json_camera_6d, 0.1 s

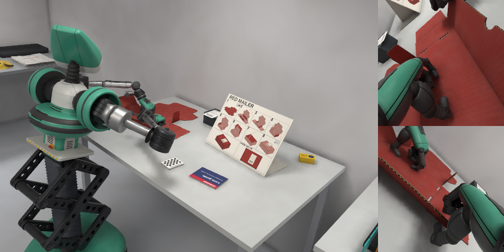R -185 19 1915, 8 74 67, 41 -64 65, 10, tips 16 16 107, 20 39 67, 6 44 74, -10 41 66, -21 39 60. L -265 -38 2100, -7 90 43, -83 -29 48, 28, tips 16 -17 107, 16 -77 107, 6 -44 74, -10 -40 66, -21 -39 60. Base. Camera 858, 6 -91 -42
{"right": {"position": [-0.185, 0.019, 1.915], "rotation": [-0.909, -0.221, 0.352, 0.408, -0.640, 0.651], "gripper": 0.010, "thumb": [0.016, 0.016, 0.107], "index": [0.020, 0.039, 0.067], "middle": [0.006, 0.044, 0.074], "ring": [-0.010, 0.041, 0.066], "little": [-0.021, 0.039, 0.060]}, "left": {"position": [-0.265, -0.038, 2.100], "rotation": [-0.556, 0.322, -0.766, -0.829, -0.288, 0.480], "gripper": 0.028, "thumb": [0.016, -0.017, 0.107], "index": [0.016, -0.077, 0.107], "middle": [0.006, -0.044, 0.074], "ring": [-0.010, -0.040, 0.066], "little": [-0.021, -0.039, 0.060]}, "base": [0.000, 0.000, 0.000]}

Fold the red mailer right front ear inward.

{"right": {"position": [-0.180, 0.018, 1.918], "rotation": [-0.912, -0.222, 0.344, 0.402, -0.650, 0.645], "gripper": 0.011, "thumb": [0.016, 0.017, 0.107], "index": [0.020, 0.041, 0.065], "middle": [0.006, 0.044, 0.074], "ring": [-0.010, 0.041, 0.065], "little": [-0.021, 0.039, 0.060]}, "left": {"position": [-0.268, -0.022, 2.108], "rotation": [-0.555, 0.312, -0.771, -0.827, -0.307, 0.471], "gripper": 0.032, "thumb": [0.017, -0.017, 0.107], "index": [0.014, -0.082, 0.112], "middle": [0.006, -0.044, 0.074], "ring": [-0.010, -0.040, 0.066], "little": [-0.021, -0.039, 0.060]}, "base": [0.000, 0.000, 0.001]}
